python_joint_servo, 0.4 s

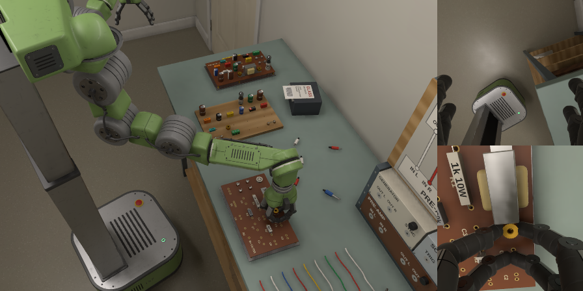R joints 49 0 72 21 31 -110 8, 389 -575 42, -3 -7 -100, 93 -36 0, 11, tips 18 -13 145, 18 14 146, -18 5 143, -18 -5 143. L joints 35 -10 95 28 121 146 -130, 441 446 191, 0 0 -100, 80 -60 0, 126, tips 18 74 147, 18 -74 147, -18 -74 147, -18 74 147. Torso joints 780. Base. Camera -103 -962 1124, 36 52 -77, 82 -58 -1
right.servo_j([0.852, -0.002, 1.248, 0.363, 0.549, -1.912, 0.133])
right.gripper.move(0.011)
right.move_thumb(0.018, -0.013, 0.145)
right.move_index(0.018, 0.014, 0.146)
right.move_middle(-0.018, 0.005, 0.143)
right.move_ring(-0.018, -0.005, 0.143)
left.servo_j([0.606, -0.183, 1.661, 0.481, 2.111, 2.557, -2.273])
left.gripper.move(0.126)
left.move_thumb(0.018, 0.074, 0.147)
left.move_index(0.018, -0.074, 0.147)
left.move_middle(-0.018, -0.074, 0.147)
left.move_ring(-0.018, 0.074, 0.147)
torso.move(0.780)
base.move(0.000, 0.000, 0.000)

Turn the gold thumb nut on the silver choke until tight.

right.servo_j([0.851, 0.006, 1.301, 0.270, 0.543, -1.920, 0.622])
right.gripper.move(0.013)
right.move_thumb(0.018, -0.014, 0.145)
right.move_index(0.018, 0.015, 0.146)
right.move_middle(-0.018, 0.006, 0.143)
right.move_ring(-0.018, -0.006, 0.143)
